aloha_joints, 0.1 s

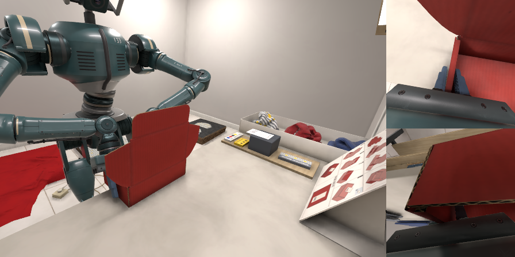R joints 52 34 -90 111 -162 84 -100, 440 -120 824, 55 -10 -83, -4 99 -15, 18. L joints 73 27 -114 111 -149 81 -79, 429 114 822, 52 15 -84, 4 -99 -16, 18. Torso joints 440. Base. Camera 889 -302 1223, -63 69 -37, 72 69 7
[1.267, 0.478, -1.996, 1.935, -2.603, 1.406, -1.377, 0.17, 0.906, 0.597, -1.577, 1.944, -2.827, 1.461, -1.752, 0.17, 0.440, 0.000, 0.000, 0.000]

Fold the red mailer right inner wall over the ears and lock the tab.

[1.261, 0.469, -2.011, 1.930, -2.629, 1.427, -1.366, 0.14, 0.893, 0.576, -1.602, 1.896, -2.847, 1.452, -1.744, 0.14, 0.438, 0.000, 0.000, 0.000]
